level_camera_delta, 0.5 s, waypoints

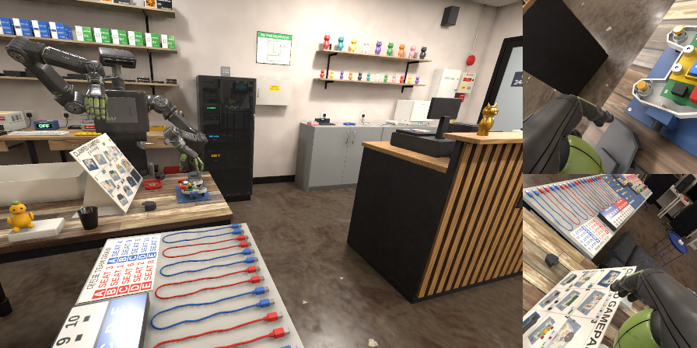R -710 137 1132, 0 100 0, 41 0 -91, 96, tips 15 -12 123, 21 106 124, 4 106 125, -13 107 122, -28 104 102. L -374 433 1283, -3 100 -1, -100 -2 8, 85, tips 15 3 125, 23 -96 127, 6 -98 125, -10 -40 66, -21 -39 59. Base. Camera 1244, 1 32 95, 100 -4 0

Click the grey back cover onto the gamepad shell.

R500500500500500500500 L506514544502452500494t500490501i500497500m500505501r500500498l499499499 B500500500
